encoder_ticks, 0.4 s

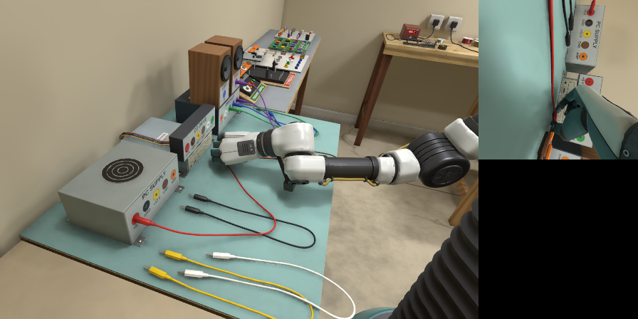R joints 23 9 70 -33 -33 -19, 623 -409 11, 32 -77 -55, 94 35 7, 8, tips 14 31 124, 16 63 125, 6 44 74, -10 40 66, -21 39 59. Torso joints 338. Base. Camera 677 229 464, -13 -80 -59, -99 11 6
2308,2153,2840,1673,1676,1837,8,14,31,124,16,63,125,6,44,74,-10,40,66,-21,39,59,338,0,0,2048

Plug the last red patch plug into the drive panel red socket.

2308,2154,2838,1674,1678,1838,1,15,35,125,16,58,125,6,44,74,-10,40,66,-21,39,59,338,0,0,2048
